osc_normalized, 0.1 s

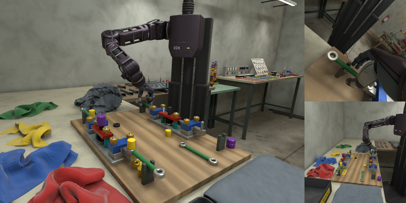R 357 -106 71, 1 -3 -100, -87 49 -3, 33, tips 12 16 105, 20 62 106, 5 62 105, -8 34 55, -18 32 49. Base. Camera 1180 297 319, -89 -39 -25, -41 91 3

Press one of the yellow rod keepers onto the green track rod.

[0.001, 0.002, 0.036, 0.001, 0.001, -0.007, 0.16, 0.000, 0.000, 0.000, 0.000, 0.000, 0.000, 0.000, 0.000, 0.000, 0.000, 0.000, 0.000, 0.000, 0.000, 0.000, 0.000, 0.000, 0.000]
